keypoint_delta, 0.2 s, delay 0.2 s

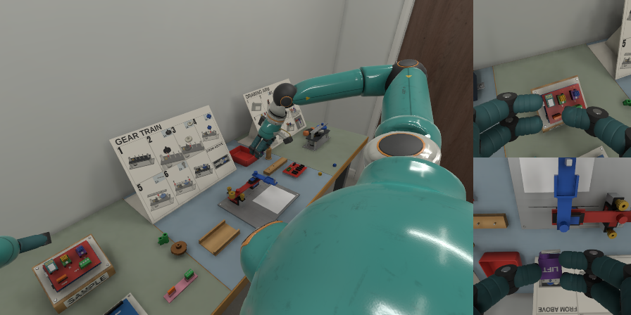R 75 425 747, -27 94 22, -63 1 -78, 16, tips 0 -18 130, 12 14 132, -12 14 132. L -401 355 290, -34 65 68, 90 0 44, 17, tips 0 18 129, 12 -17 131, -12 -16 130. Base. Camera 589, -1 51 86, 100 2 0

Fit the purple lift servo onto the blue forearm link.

R501500500490500489509500512t500517488i500485492m500486493 L501500500503499502495499498t500500500i500500500m500500500 B500520500
